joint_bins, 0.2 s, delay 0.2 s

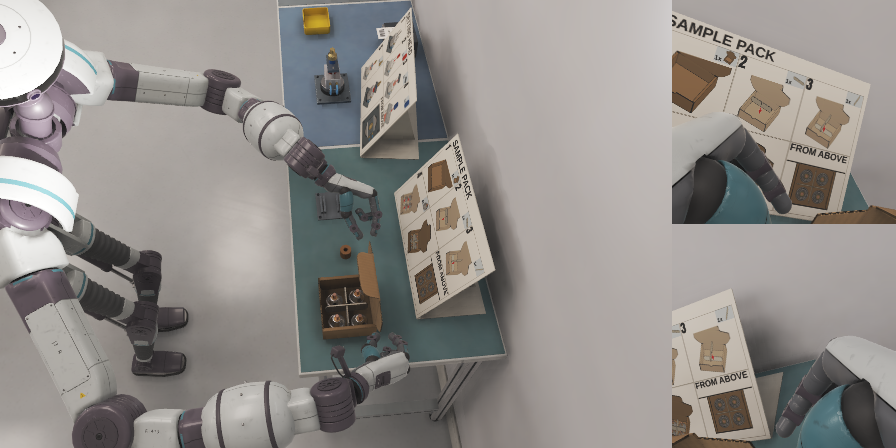R joints 60 59 -31 77 104 -50 19, 823 -447 161, 9 79 -61, 99 -15 -5, 6, tips 21 39 153, 24 77 155, 9 54 92. L joints 75 24 -61 97 31 -50 96, 818 -147 164, 14 -78 -61, -99 -17 0, 7, tips 21 -39 153, 24 -77 155, 8 -55 93. Torso joints 493. Base. Camera 659 -893 1393, 6 53 -84, 100 -10 0

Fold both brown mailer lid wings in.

128 128 128 128 128 128 128 14 128 128 128 128 128 128 128 128 128 128 128 128 128 129 128 128 15 128 128 128 128 128 128 128 128 128 128 128 128 128
